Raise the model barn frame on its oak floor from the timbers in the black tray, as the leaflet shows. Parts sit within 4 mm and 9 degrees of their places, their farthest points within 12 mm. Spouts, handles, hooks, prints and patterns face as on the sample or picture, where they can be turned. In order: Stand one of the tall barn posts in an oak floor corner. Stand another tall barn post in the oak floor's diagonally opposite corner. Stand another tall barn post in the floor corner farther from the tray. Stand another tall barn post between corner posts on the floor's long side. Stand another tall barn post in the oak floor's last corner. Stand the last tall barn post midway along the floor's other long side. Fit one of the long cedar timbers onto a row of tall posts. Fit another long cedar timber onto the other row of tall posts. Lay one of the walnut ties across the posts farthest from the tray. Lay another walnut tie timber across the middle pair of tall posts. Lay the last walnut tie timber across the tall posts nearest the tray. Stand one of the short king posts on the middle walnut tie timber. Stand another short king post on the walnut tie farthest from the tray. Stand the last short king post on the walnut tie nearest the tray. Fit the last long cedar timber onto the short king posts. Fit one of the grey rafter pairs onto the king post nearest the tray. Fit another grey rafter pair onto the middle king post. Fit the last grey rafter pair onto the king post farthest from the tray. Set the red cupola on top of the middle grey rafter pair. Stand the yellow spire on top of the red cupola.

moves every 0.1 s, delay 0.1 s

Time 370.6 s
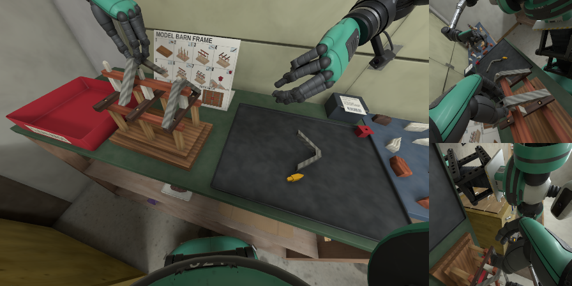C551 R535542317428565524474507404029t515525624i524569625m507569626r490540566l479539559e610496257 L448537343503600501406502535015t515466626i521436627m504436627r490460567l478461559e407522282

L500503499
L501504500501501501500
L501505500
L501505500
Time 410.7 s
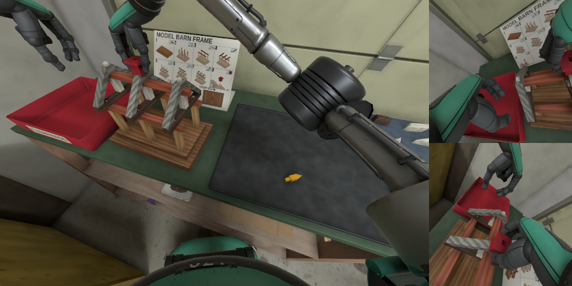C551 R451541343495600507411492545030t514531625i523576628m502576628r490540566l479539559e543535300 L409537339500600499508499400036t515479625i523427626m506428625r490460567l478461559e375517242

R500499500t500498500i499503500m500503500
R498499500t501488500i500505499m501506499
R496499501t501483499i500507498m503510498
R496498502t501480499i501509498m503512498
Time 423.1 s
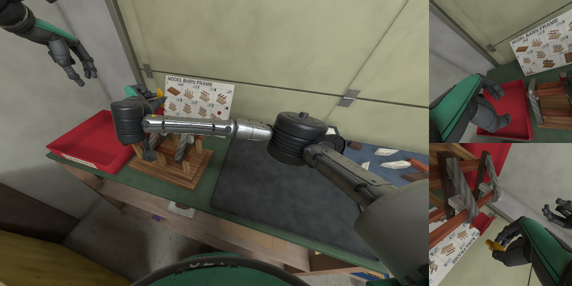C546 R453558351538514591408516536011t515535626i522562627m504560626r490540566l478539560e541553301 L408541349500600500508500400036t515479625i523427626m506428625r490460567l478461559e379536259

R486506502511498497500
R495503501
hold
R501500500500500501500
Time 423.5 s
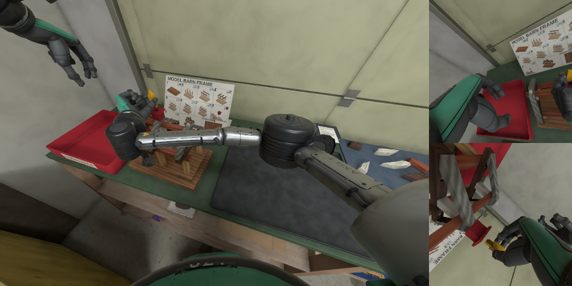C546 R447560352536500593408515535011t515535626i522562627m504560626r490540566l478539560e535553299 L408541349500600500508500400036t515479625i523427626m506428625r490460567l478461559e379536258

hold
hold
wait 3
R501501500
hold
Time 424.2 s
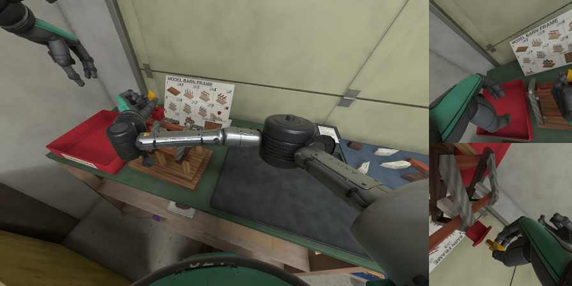C546 R447560352536501593408514536011t515535626i522562627m504560626r490540566l478539560e535554299 L408541349500600500508500400036t515479625i523427626m506428625r490460567l478461559e379536258

hold
hold
hold
R500501499501500502500
R500502499501501504500
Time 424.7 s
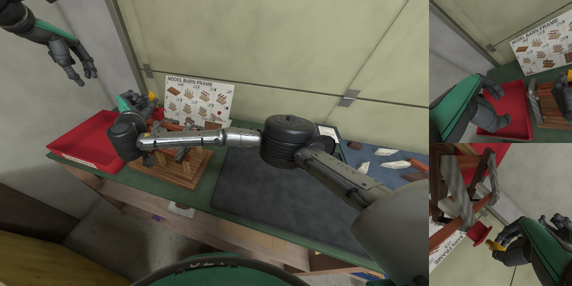C546 R448560352536501593408514536011t515535626i522562627m504560626r490540566l478539560e536554299 L408541349500600500508500400036t515479625i523427626m506428625r490460567l478461559e379536258

R500503499501501505500
R500503499502501506500
R500505499
R501505500
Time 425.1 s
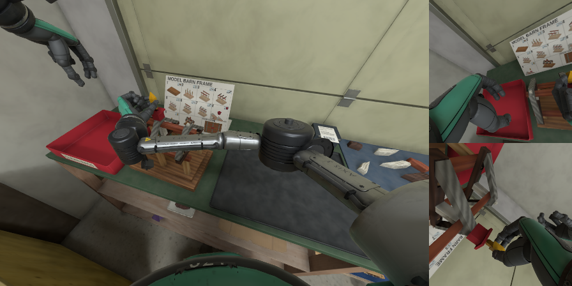C546 R448561352537501593407506537011t515535626i522562627m504560626r490540566l478539560e535555299 L408541349500600500508500400036t515479625i523427626m506428625r490460567l478461559e379536258

R500504500
R500504500
R500503499
R500502500
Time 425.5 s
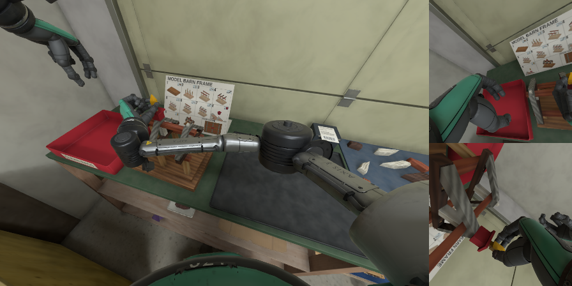C546 R448563352537501593407506537011t515535626i522562627m504560626r490540566l478539560e535557298 L408541349500600500508500400036t515479625i523427626m506428625r490460567l478461559e379536259

hold
hold
R501501500
hold
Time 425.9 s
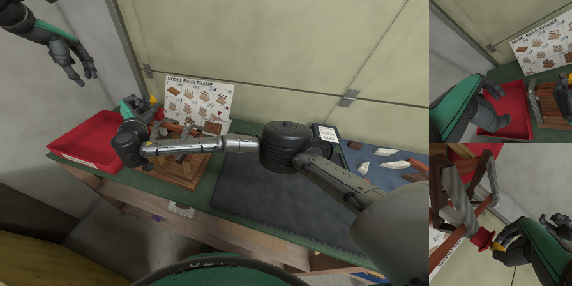C546 R447564352537501593407505537011t514535626i522562627m504560626r490540566l478539560e535557298 L408541349500600500508500400036t515479625i523427626m506428625r490460567l478461559e379536259

R500502500
R500503500
R500505500
R500506501
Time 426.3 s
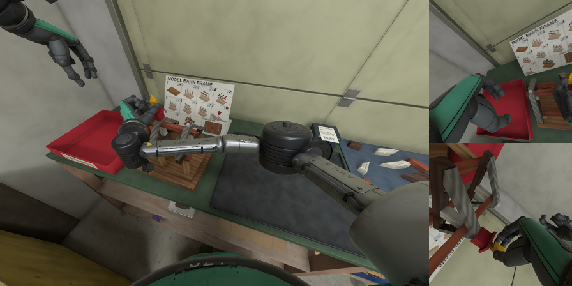C546 R447564351537501593407505537011t513535625i522562627m504560626r490540566l478539560e535557298 L408541349500600500508500400036t515479625i523427626m506428625r490460567l478461559e379536259

R500506501
R501506500501500500500
R501505500
hold
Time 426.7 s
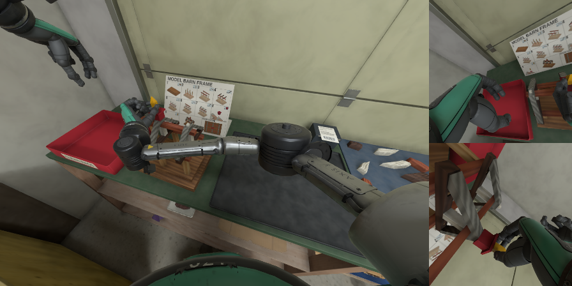C546 R447566351537500593407505537011t511535625i522561627m504560626r490540566l478539560e535558298 L408541349500600500508500400036t515479625i523427626m506428625r490460567l478461559e379536259

R500500500500500500500
hold
hold
hold
hold
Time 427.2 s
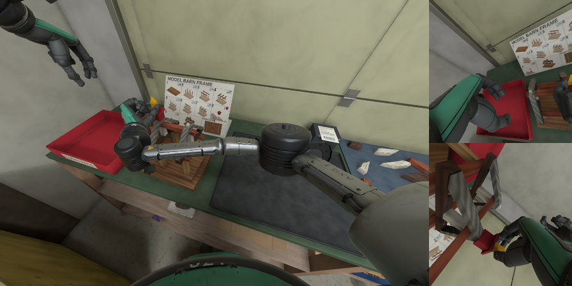C546 R447566351537500593407505537011t512535625i522561627m504560626r490540566l478539560e535558298 L408541349500600500508500400036t515479625i523427626m506428625r490460567l478461559e379536259

R501500501
hold
R501501501499501499500
R500502500
R500504500
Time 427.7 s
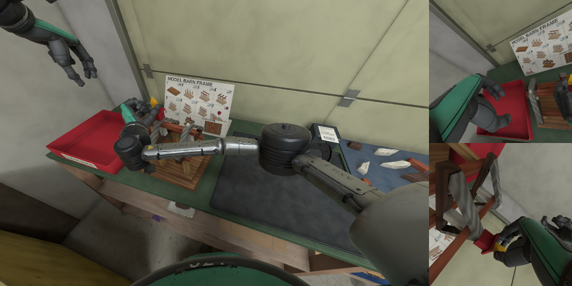C546 R447566351537500593407506537011t512535625i522561627m504560626r490540566l478539560e535558298 L408541349500600500508500400036t515479625i523427626m506428625r490460567l478461559e379536259

R501506500
R501507501t500507498m500497499
R501507501t502511497m500495498
R500500501t503514495m500494496
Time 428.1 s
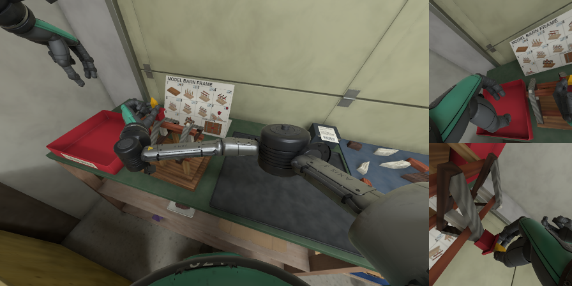C546 R447567352537500593407505537012t511534625i521561627m504561626r490540566l478539560e535558298 L408541349500600500508500400036t515479625i523427626m506428625r490460567l478461559e379536259

R501499501t504516495m500492496
Rt504518494m500490495
Rt505522493m501489495
hold
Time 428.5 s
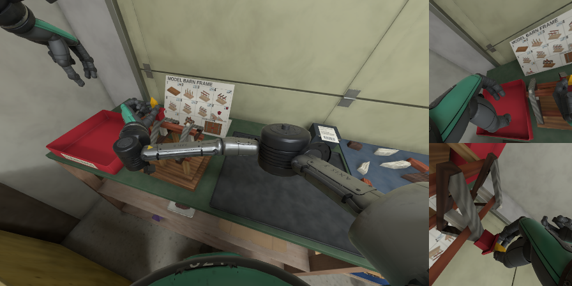C546 R447566351537501593407506537011t512535625i522561627m503560626r490540566l478539560e535558298 L408541349500600500508500400036t515479625i523427626m506428625r490460567l478461559e379536258

hold
Rt500502500i500496499m500499500
Rt499500500i500499500m499500500
Rt500499500i500501500m499501500
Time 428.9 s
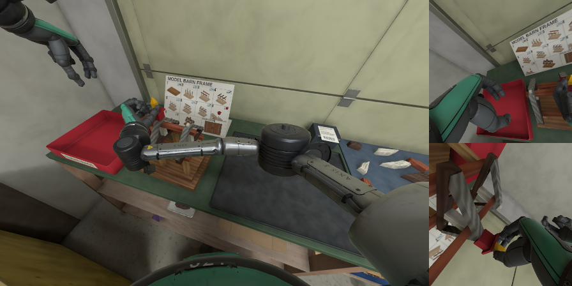C546 R448566351538500593407506537012t513534626i522562627m504561626r490540566l478539560e535558298 L408541349500600500508500400036t515479625i523427626m506428625r490460567l478461559e379536259

Rt500499500i500502500m499501500
Rt500499499i500502499m500502499
Rt500498500i500503500m500503500
Rt501492499i500507499m501508499
Rt502488499i501512499m502512500
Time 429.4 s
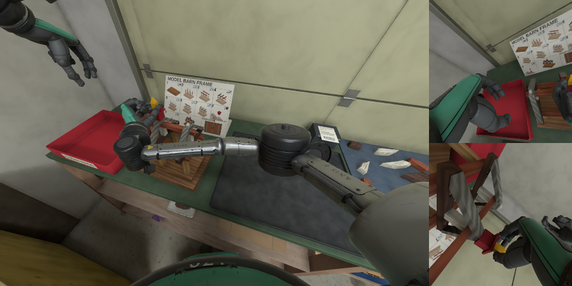C546 R448566352538500593407506538017t512532625i521564626m503563625r490540566l478539560e535558298 L408541349500600500508500400036t515479625i523427626m506428625r490460567l478461559e379536259

Rt502490499i502512498m502509500
Ri503509498m502503500
Ri502503499
Rt501500500i501497501
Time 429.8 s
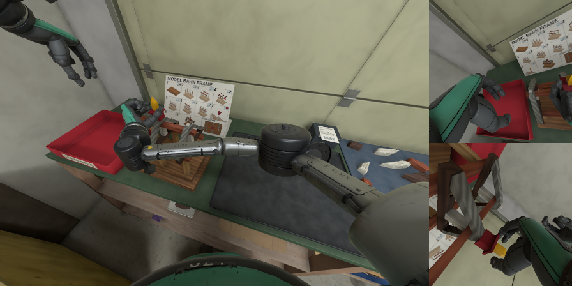C546 R448567352538500593408506538039t514521624i523576625m505574625r490540566l478539560e535558298 L408541349500600500508500400036t515479625i523427626m506428625r490460567l478461559e379536258

Ri500495501
hold
hold
Ri500497500
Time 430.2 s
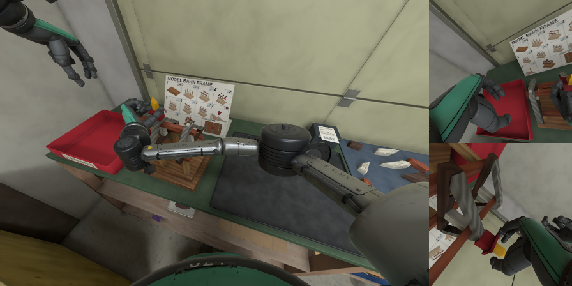C546 R448566352538500593407506537038t515521624i524574625m506573625r490540566l478539560e535558298 L408541349500600500508500400036t515479625i523427626m506428625r490460567l478461559e379536258

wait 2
R500498498i499497500
R498493494
R499487488
R503481483i500500499
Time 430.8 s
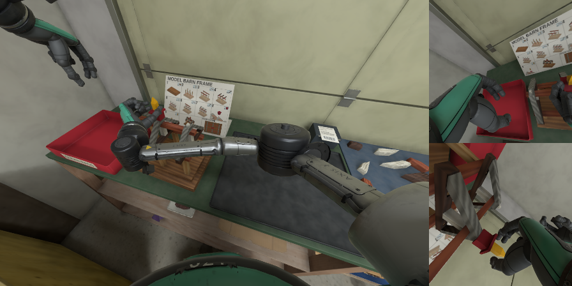C546 R447565350538500593407506537036t515521624i523571626m506573625r490540566l478539560e535558298 L408541349500600500508500400036t515479625i523427626m506428625r490460567l478461559e379536258

R513476482i500501500
R528472482
R540469483
R545468483e537489508
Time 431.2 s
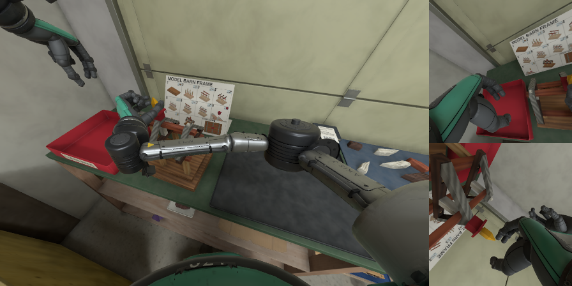C546 R454555343537500593407506537036t515521624i523572626m506573625r490540566l478539560e539556299 L408541349500600500508500400036t515479625i523427626m506428625r490460567l478461559e379536259

R546472483e537490506
R548481482e539495502
R544494483e538501499
R533507487e530503497
